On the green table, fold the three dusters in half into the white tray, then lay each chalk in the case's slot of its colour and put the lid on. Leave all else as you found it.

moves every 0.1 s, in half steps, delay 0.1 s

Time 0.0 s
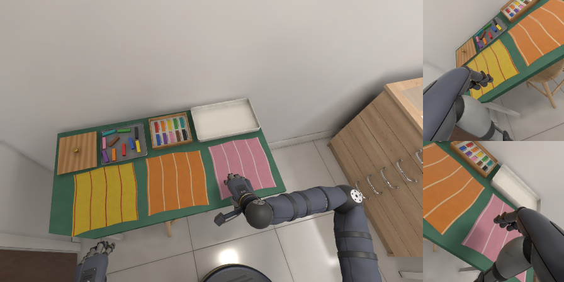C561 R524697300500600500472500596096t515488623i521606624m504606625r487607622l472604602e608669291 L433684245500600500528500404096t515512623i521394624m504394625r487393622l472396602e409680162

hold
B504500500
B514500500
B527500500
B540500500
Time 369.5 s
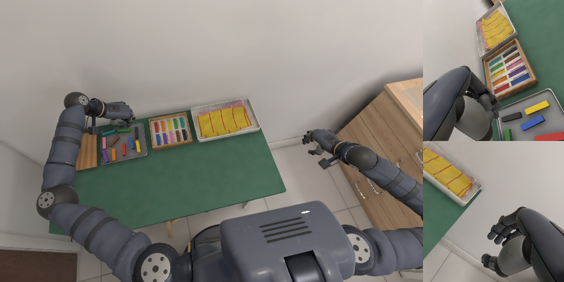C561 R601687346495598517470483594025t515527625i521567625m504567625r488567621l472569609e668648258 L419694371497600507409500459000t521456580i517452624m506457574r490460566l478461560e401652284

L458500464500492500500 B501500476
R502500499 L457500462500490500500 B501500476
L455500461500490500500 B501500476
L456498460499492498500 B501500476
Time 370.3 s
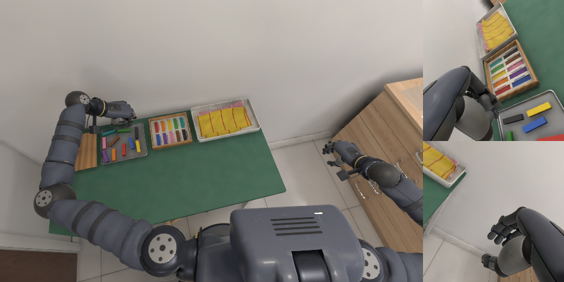C561 R618687335498598517485482597025t515527625i521567625m504567625r488567621l472569609e671648238 L420694372497600507408500460000t521456580i517452624m506457574r490460566l478461560e399652285

L457500462500490500500 B501500477
R498500501 L456500460500492500500 B501500478
L455500463500492500500 B501500478
R498500501 L458500464500492500500 B501500478
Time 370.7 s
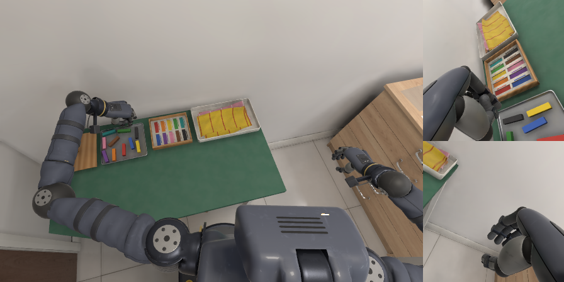C561 R625687329499598518492482598025t515527625i521567625m504567625r488567621l472569609e671648228 L420694372497600507408500460000t521456580i517452624m506457574r490460566l478461560e399650284

R499500503 L460500465500492500500 B501500479
R497500503 L460500465500492500500 B501500481
R497500503500498500500 L460500465500492500500 B501500482
R497500503 L461500467498492501500 B501500482
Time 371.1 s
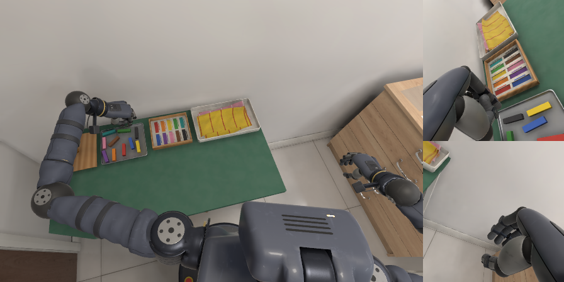C561 R630687324500598517498483598025t515527625i521567625m504567625r488567621l472569609e670648221 L420694372497600507408500460000t521456580i517452624m506457574r490460566l478461560e400649284

L466500469498492501500 B500500483
R499500503 L469500473500492500500 B500500485
R497498503 L469498473500494500500 B501500486
R495498504500498500500 L470500474500494500500 B501500487
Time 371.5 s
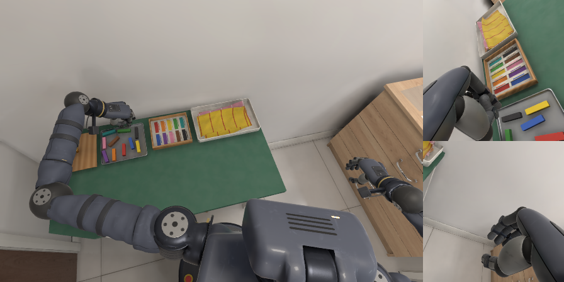C561 R634688319501598517502483598025t515527625i521567625m504567625r488567621l472569609e670648215 L419694371497600507409500459000t521456580i517452624m506457574r490460566l478461560e401647283

R498500505 L474502479500494500500 B500500488
R497500503 L476500479500496500500 B500500490
R497500503 L478498478500496500500e494502483 B501500491
R495500504500498500500 L481500483500496500500 B501500493
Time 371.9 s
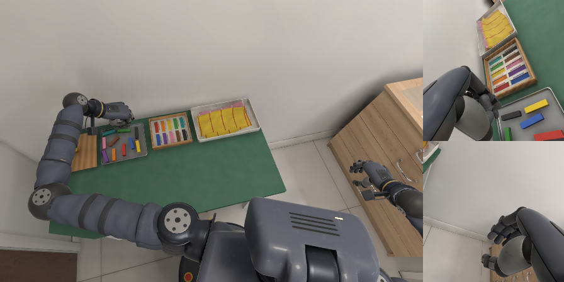C561 R637687317501598517505483598025t515527625i521567625m504567625r488567621l472569609e669648211 L418694370497600507409500459000t521456580i517452624m506457574r490460566l478461560e401645282

R496500506 L483500489500496500500 B500500494
R496500506 L485500488 B500500496
R497500503500498500500 L490500489500498500500 B500500497
R497500503 L490500491
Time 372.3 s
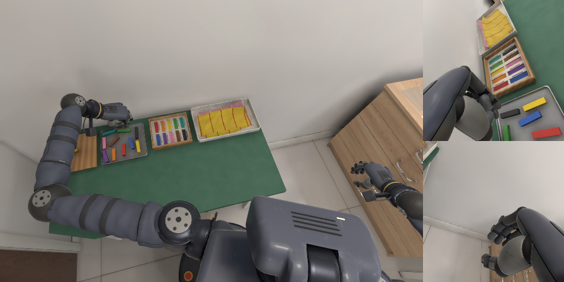C561 R637687316501598517506483598025t515527625i521567625m504567625r488567621l472569609e670648210 L417694370497600507409500458000t521456580i517452624m506457574r490460566l478461560e402645282

R498500505 L494500494500498500500
R498500505 L494500496
R497500503 L497500497
hold
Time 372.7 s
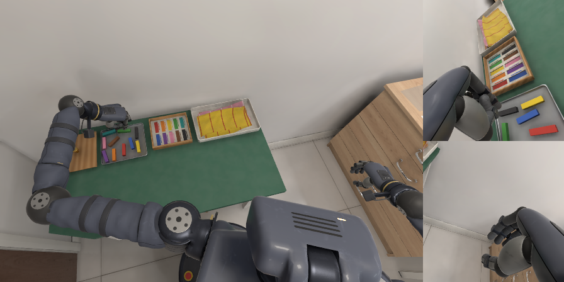C561 R637687317501598517505483598025t515527625i521567625m504567625r488567621l472569609e670648211 L415694368497600507410500457000t521456580i517452624m506457574r490460566l478461560e402645280

hold
hold
R500506500e500506500 L500506500e500506500
R500520500e500522500 L500520500e500522500
R500538500e500536500 L500536500e500536500
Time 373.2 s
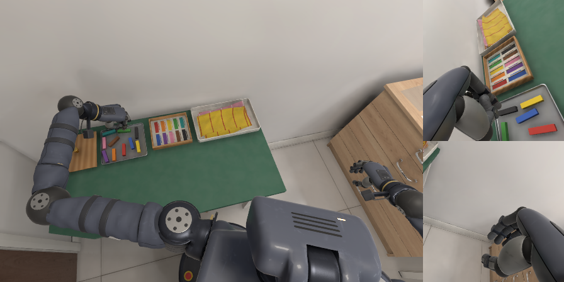C561 R637688317501598517505483598025t515527625i521567625m504567625r488567621l472569609e670648212 L415694368497600507410500457000t521456580i517452624m506457574r490460566l478461560e401645280

R500548500e500542500 L500546500e500542500
R500548500e500542500 L500550500e500542500
R500544500e500542500 L500546500e500540500
R500534500e500540500 L500534500e500540500
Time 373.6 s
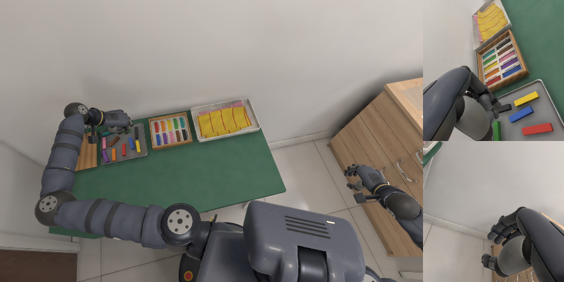C561 R637698317501599517505483598025t515527625i521567625m504567625r488567621l472569609e670657212 L415704368497600507410500457000t521456580i517452624m506457574r490460566l478461560e401654280

R500518500e500528500 L500516500e500530500
hold
hold
hold
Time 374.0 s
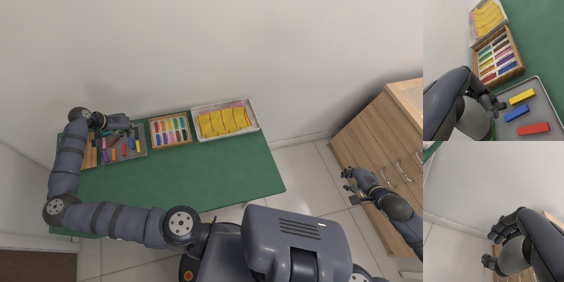C561 R637702317501598517505483598025t515527625i521567625m504567625r488567621l472569609e670663212 L415709368497600507410500457000t521456580i517452624m506457574r490460566l478461560e401660280

hold
hold
Lt500500504i499495502m500500502
Lt499503521i500483504m499499514
Lt496523540i500464504m499482538
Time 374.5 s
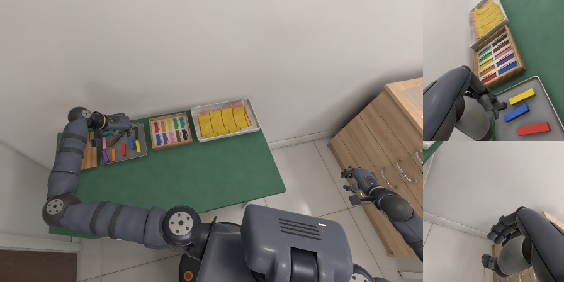C561 R637702317501598517505483598025t515527625i521567625m504567625r488567621l472569609e670663212 L415709368497600507410500457000t521456583i517450625m506457576r490460566l478461560e401660280

Lt495545538i504451500m500451546
Lt496548521i504462497m501442533l501500500
Lt498533504i503477495m501456511
Lt499516498i504489497m501480500
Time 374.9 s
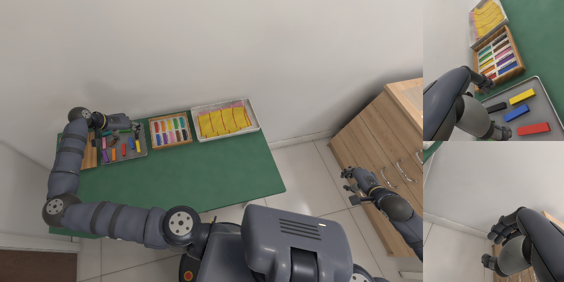C561 R637702317501598517505483598025t515527625i521567625m504567625r488567621l472569609e670663212 L415709368497600507410500457083t516501625i520402626m506406626r490460566l478461560e401660280

Lt499507498
hold
hold
hold
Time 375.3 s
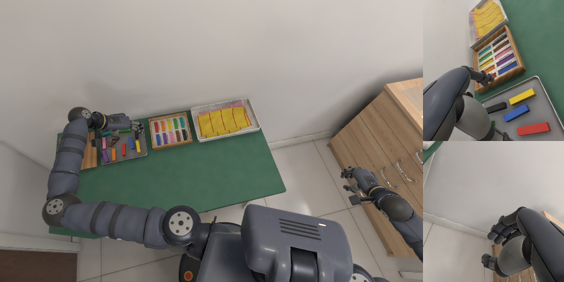C561 R637702317501598517505483598025t515527625i521567625m504567625r488567621l472569609e670663212 L415709368497600507410500457096t515512623i524394624m506394625r490460566l479461560e401660280

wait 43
L501502497t500488501i500507501m500508500
L503506497500502500500t500482501i500512501m500513500
L505506496t500484501i500513500m500513500
L505506496497502499500t500486500i500511500m500513500
L504506494497502499500t500487500i500512500m500512500
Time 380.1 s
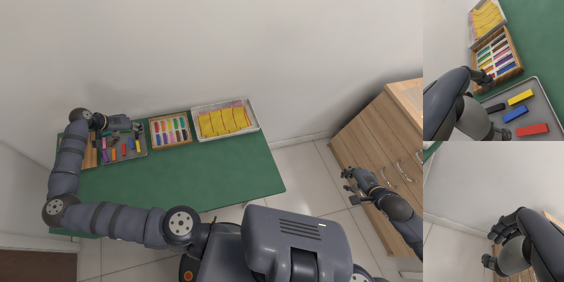C561 R637702317501598517505483598025t515527625i521567625m504567625r488567621l472569609e670663212 L416710368497600507409500458075t515496624i523406625m506406625r490460566l479461560e401660280

L505506496t500488500i500513500m500512500
L505506496500502500500t500489500i500512500m500512500
L504506494498504501500t500491500i500512500m500512500
L504506494t500492500i500512500m500512500
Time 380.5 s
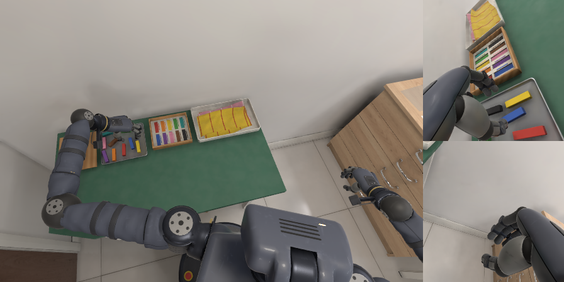C561 R637702317501598517505483598025t515527625i521567625m504567625r488567621l472569609e670663212 L417711367497600506409500459045t515482624i523422625m506421625r490460566l479461560e401660279

L505506496499502498500t500502500i500501500m500501500
L505506496499502498500t500498500i500501500m500501500r500499498l500500498
L505506496t500497500i500504500m500504500r500499500l501500500
L505506496498502501500t500496500i500505500m500505500r500500501l501500500
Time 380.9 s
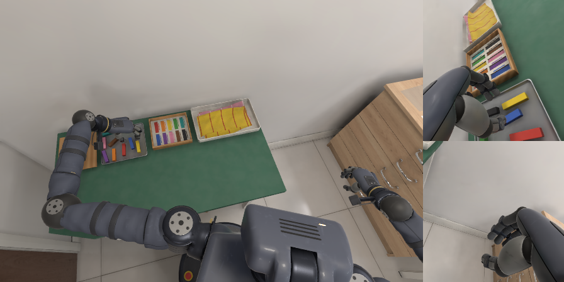C561 R637702317501598517505483598025t515527625i521567625m504567625r488567621l472569609e670663212 L418712366498600505408500461034t515478624i524429625m506429625r490460565l479461559e401660279

L502506495497502499500t500499500i500502500m500501500l500500501
L503506497499502498500t500496499i500502499m500501499r500500499l500500499
L505506496500504500500t500498500i500501500m500501500r499500500l499500500
L505506496t500498500i500502500r500500499l500500499
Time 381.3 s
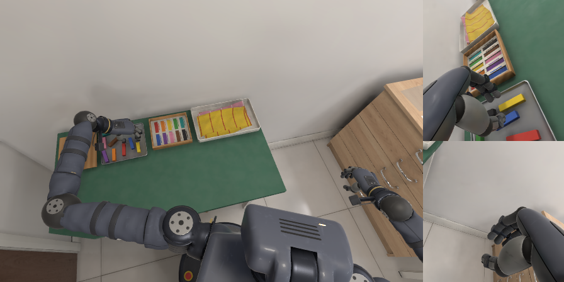C561 R637702317501598517505483598025t515527625i521567625m504567625r488567621l472569609e670663212 L419714365499600504407500462025t515473624i524434625m506433625r490460566l479461559e401660279

L505506496497502499500t500498500m500501500r500500498l500500498
L504506494t500501500i501500500m500499500r500500501l501500500
L504506494500502500500t500501500i500499500m500501500
L505506496500502500500t500501500
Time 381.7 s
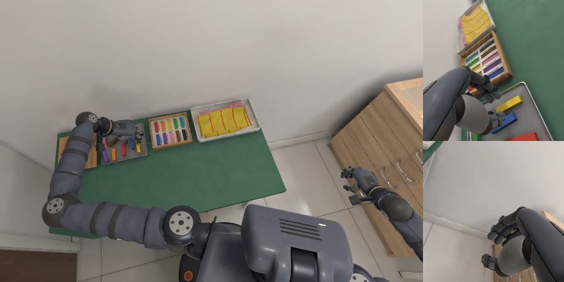C561 R637702317501598517505483598025t515527625i521567625m504567625r488567621l472569609e670663212 L420715364499600503407500464021t515471624i524435625m506434625r490460564l479461558e401660279

L505506496497502499500m500501500l500500501
L505506496
L505506496500502500500
L505506496500504500500
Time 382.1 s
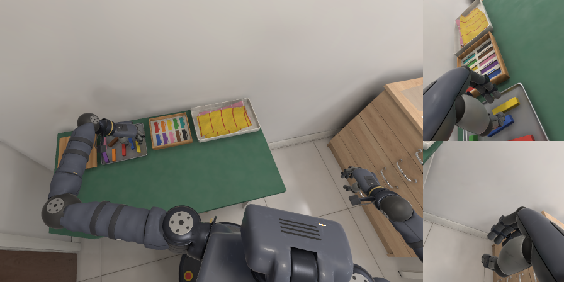C561 R637702317501598517505483598025t515527625i521567625m504567625r488567621l472569609e670663212 L421717363499600502406500466022t515472624i524434625m506435625r490460566l479461560e401660279

L505506496
L505506496497502499500
L502506495
L502506495500502500500
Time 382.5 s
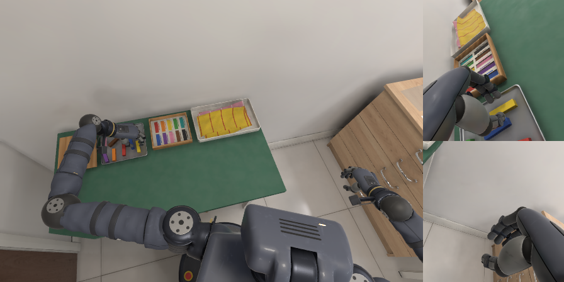C561 R637702317501598517505483598025t515527625i521567625m504567625r488567621l472569609e670663212 L422718362500600501405500468022t515472624i524434625m506435625r490460566l479461560e401660279

L505506496500502500500
L505506496
L503504497497502499500
L501502497
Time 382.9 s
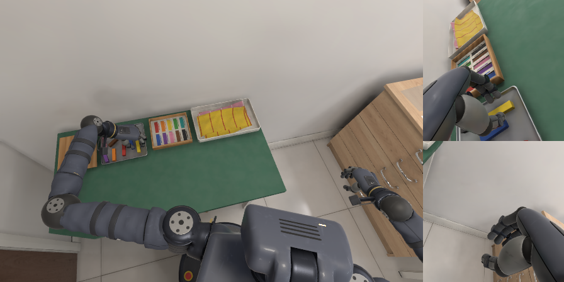C561 R637702317501598517505483598025t515527625i521567625m504567625r488567621l472569609e670663212 L423719361500600501405500469022t515472624i524434625m506435625r490460566l479461560e401659279

L500500500500502500500
L500500500
hold
hold
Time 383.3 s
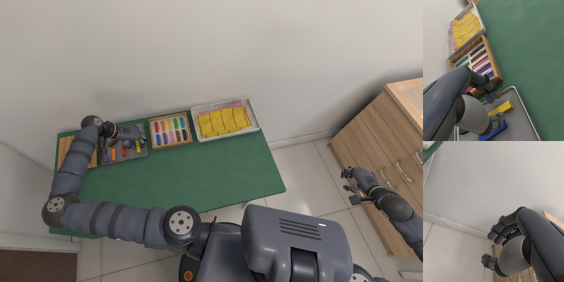C561 R637702317501598517505483598025t515527625i521567625m504567625r488567621l472569609e670663212 L423720361500600500405500470022t515472624i524434625m506435625r490460566l479461560e401660280

L500504500
L500508500
L500514500
L500516500
L500516500
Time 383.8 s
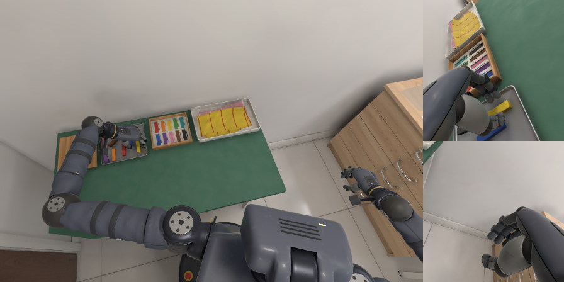C561 R637702317501598517505483598025t515527625i521567625m504567625r488567621l472569609e670663212 L423721361500600500405500470022t515472624i524434625m506435625r490460566l479461560e401660280

L502514499
L503512501
L501510502
hold
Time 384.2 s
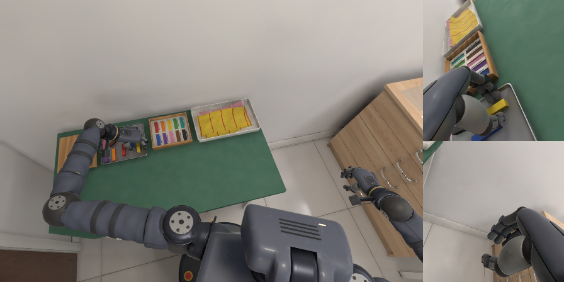C561 R637702317501598517505483598025t515527625i521567625m504567625r488567621l472569609e670663212 L423725361500600500405500470022t515472624i524434625m506435625r490460566l479461560e402660281

hold
hold
Lt500496500i500505500m500504500
hold
Li500505500m500504500
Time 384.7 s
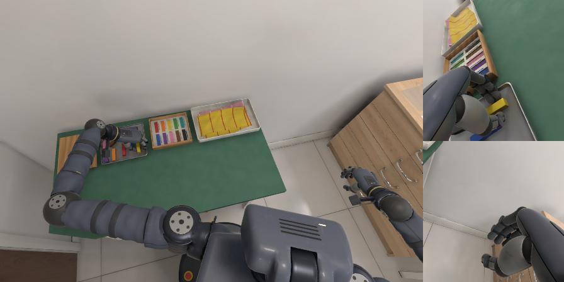C561 R637702317501598517505483598025t515527625i521567625m504567625r488567621l472569609e670663212 L423725361500600500405500470021t515471624i524435625m506436625r490460566l479461560e402660281

Lt500497500i500505500m500504500
Lt500497500i500505500m500504500
Lt500499500i500505500m500505500
Li500501500m500501500
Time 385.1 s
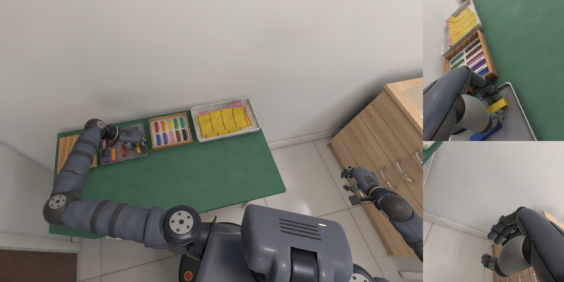C561 R637702317501598517505483598025t515527625i521567625m504567625r488567621l472569609e670663212 L423725361500600500405500470012t515468624i524441626m506441625r490460566l479461560e402660281

Lt500494499i499502499m500501499r500500499l500500499
Lt501488497i499504498m500502498r500500497l501500497
Lt501488496i499505498m500504498
Lt501488497i499507498m500506498r500500497l501499497
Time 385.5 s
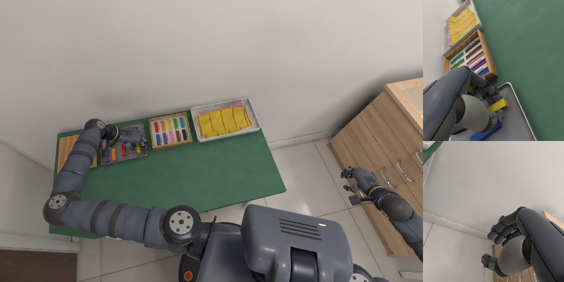C561 R637702317501598517505483598025t515527625i521567625m504567625r488567621l472569609e670663212 L423725361500600500405500470010t515467624i524442626m506441625r490460564l479461558e402660281

Lt501489497r500500497l501500497
Lr500500497l500500498
Lr500500497l500500498
hold
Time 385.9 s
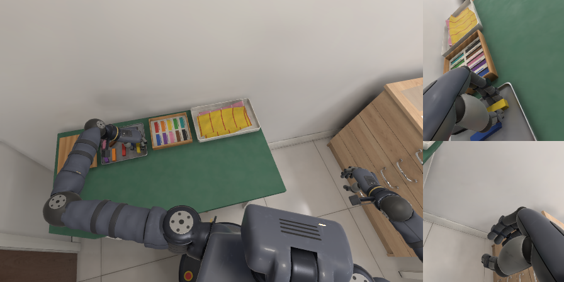C561 R637702317501598517505483598025t515527625i521567625m504567625r488567621l472569609e670663212 L423725361500600500405500470009t515467624i524443626m507442625r490460560l479461554e402660281

L499496498r500499497l500499498
L499488498
L500478500
L503470503r500499498l500499498
L512466511
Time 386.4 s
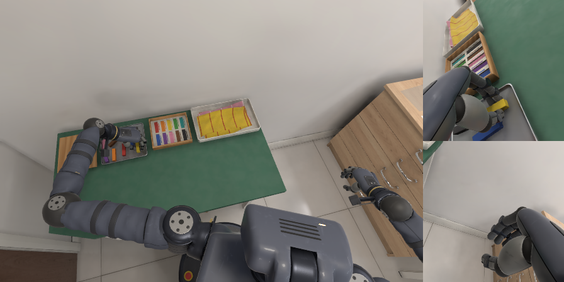C561 R637702317501598517505483598025t515527625i521567625m504567625r488567621l472569609e670663212 L423723361500600500405500470010t515467624i524443626m507442625r490459558l479460553e401660280

L522466520
L534470531t502488496r499498499l500499500
L544476542500502500500
L551486548
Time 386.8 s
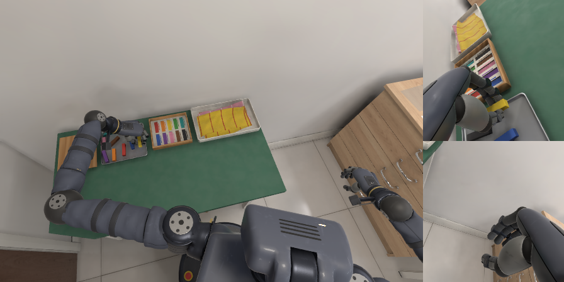C561 R637702317501598517505483598025t515527625i521567625m504567625r488567621l472569609e670663212 L428716365500600500405500470009t515467624i524443626m507442625r490458556l478458551e402660283

L554494551500502500500
L556498552500502500500
L558500552500502500500
L556502551502502499500
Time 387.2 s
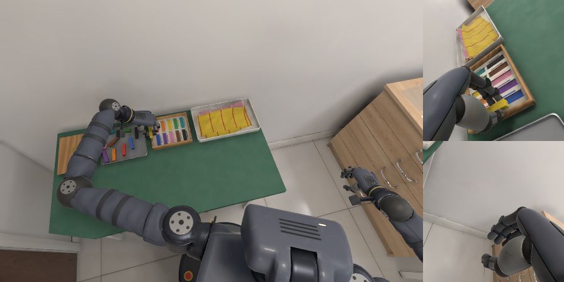C561 R637702317501598517505483598025t515527625i521567625m504567625r488567621l472569609e670663212 L440714376500600500404500472009t515467624i524443626m507442625r490457556l478458551e405663295

L553504549502502499500
L547510545500502500500
L541516539
L531522527
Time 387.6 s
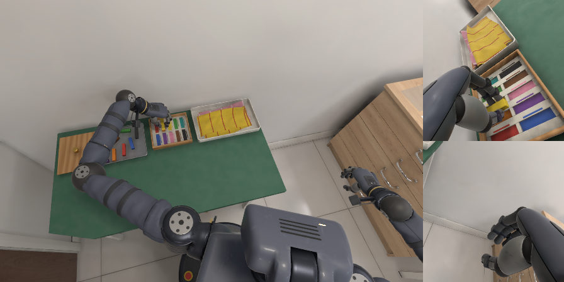C561 R637702317501598517505483598025t515527625i521567625m504567625r488567621l472569609e670663212 L451715387501600500404500473009t515467624i524442626m507442625r490457556l478458551e411666307

L519526517
L509526507
L503520503
L500512500
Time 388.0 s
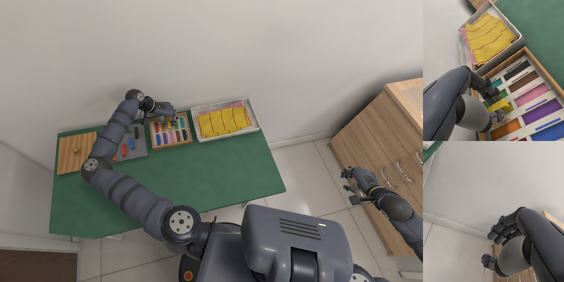C561 R637702317501598517505483598025t515527625i521567625m504567625r488567621l472569609e670663212 L456720391500600499404500473009t515467624i524442626m507442625r490457556l478458551e414668312

L500504500
L500500500
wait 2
L497500499
L497502499
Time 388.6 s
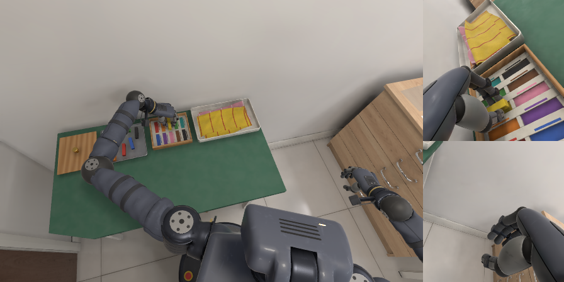C561 R637702317501598517505483598025t515527625i521567625m504567625r488567621l472569609e670663212 L456722391500600500404500473009t515467624i524442626m507442625r490457556l478458551e414668312

hold
L500504500
L500504500
L500504500
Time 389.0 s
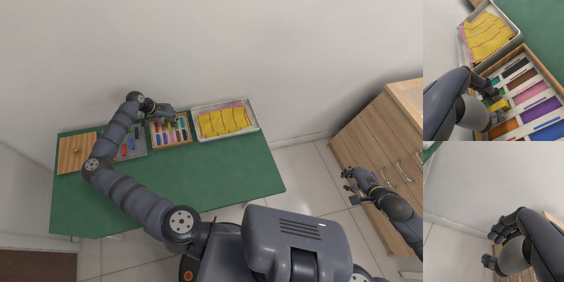C561 R637702317501598517505483598025t515527625i521567625m504567625r488567621l472569609e670663212 L456723391500600500404500473009t515467624i524442626m507442625r490457556l478458551e414669312

L500504500
L500504500
L500504500t503489497m499506497
hold
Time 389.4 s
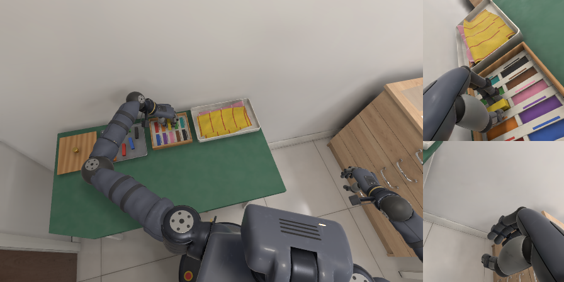C561 R637702317501598517505483598025t515527625i521567625m504567625r488567621l472569609e670663212 L456724391501600500404500473009t515467624i524442626m507442625r490457556l478458551e414669312

hold
hold
hold
Lt501494499i499503499m500503499
Lt500499500i500501500m500501500
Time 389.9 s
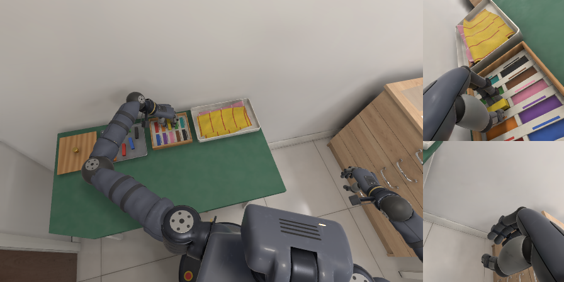C561 R637702317501598517505483598025t515527625i521567625m504567625r488567621l472569609e670663212 L456724391501600500404500473009t516467624i524442626m506442625r490457556l478458551e414669312

Lt500501500i500498500m500498500
Lt500503500i500497500m500497500
Lt500504500i500496500m500496500
Li500497500m500497500
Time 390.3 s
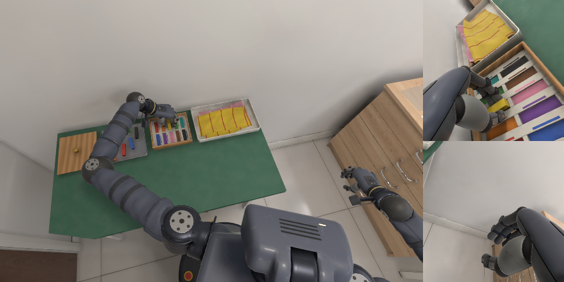C561 R637702317501598517505483598025t515527625i521567625m504567625r488567621l472569609e670663212 L456724391500600500404500473014t516469625i524440626m506440625r490457556l478458551e414669312

hold
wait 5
L500498500
L500494500
L500490500t500498500i500498500m500499500r500501502l500501501
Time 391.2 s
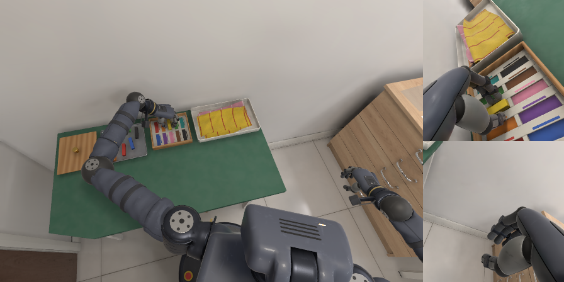C561 R637702317501598517505483598025t515527625i521567625m504567625r488567621l472569609e670663212 L456724391500600500404500473020t516472625i524437626m506437625r490457556l478458551e414669312

L499486498r500502506l501502505
L500478500r500501504l500501503
L500472500r501503504l501502505
L500470500i500500499r501502504l500500503
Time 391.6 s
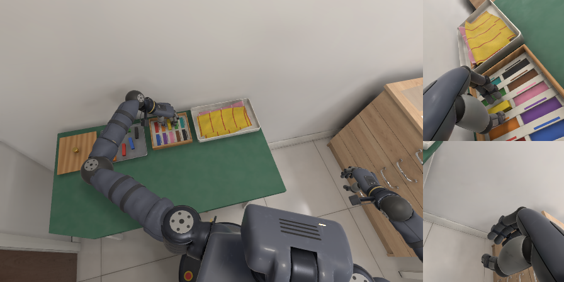C561 R637702317501598517505483598025t515527625i521567625m504567625r488567621l472569609e670663212 L456721391500600500404500473019t516470625i524436626m506437625r490459560l478460555e413668312

L500468500l500500502
L500470500t499500500r500500502l500500502
L500478500r499499502l501501502
L499486498
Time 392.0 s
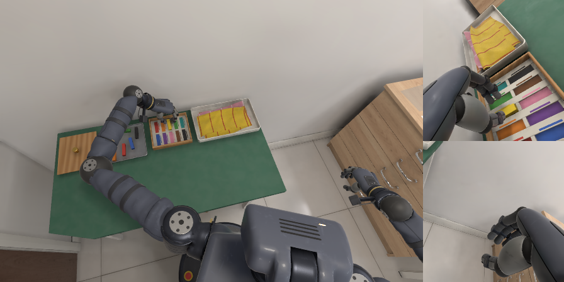C561 R637702317501598517505483598025t515527625i521567625m504567625r488567621l472569609e670663212 L456714391501600500404501473019t516470625i524436625m506436625r491461564l478460558e413667312

hold
hold
hold
L498500501500504500500
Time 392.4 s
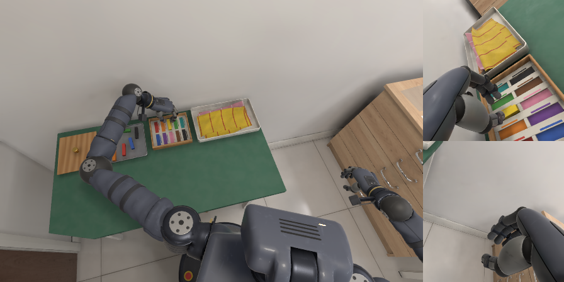C561 R637702317501598517505483598025t515527625i521567625m504567625r488567621l472569609e670663212 L456712391500600500404500473019t515470625i524436625m506436625r490460566l479461559e413667312

L496500499500508500500m500499500e501494504
L491500499500510500500
L489500498500514500500
L486500496500518500500
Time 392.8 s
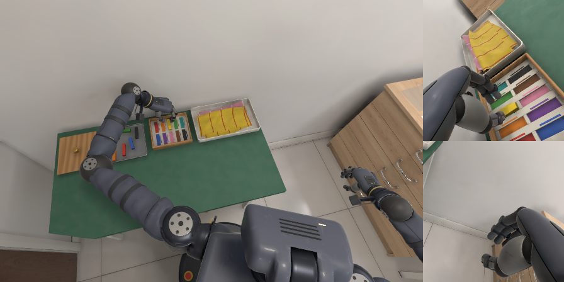C561 R637702317501598517505483598025t515527625i521567625m504567625r488567621l472569609e670663212 L454712391501600500402500480020t515470625i524436625m507436625r490460566l479461559e414666313

L483500495500522500500t500501499
L479500495500526500500
L477500495500528500500t500501500i500499500m500499500
L475500494500530500500
